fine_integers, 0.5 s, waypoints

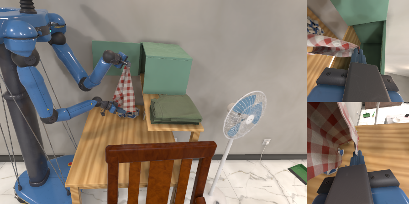R 553 79 152, 85 22 -47, 25 -97 1, 2. L 562 102 533, 47 80 -37, 47 13 87, 3. Base. Camera 570 -1182 932, 14 87 -47, 99 -10 10
55275,7889,15158,-25693,-3374,-15426,218,56208,10161,53307,10670,22844,17021,309,0,0,0

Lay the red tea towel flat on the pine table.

57046,7511,15158,-25458,-5698,-15691,500,56348,9545,52707,11876,19964,16081,576,18,-30,-1
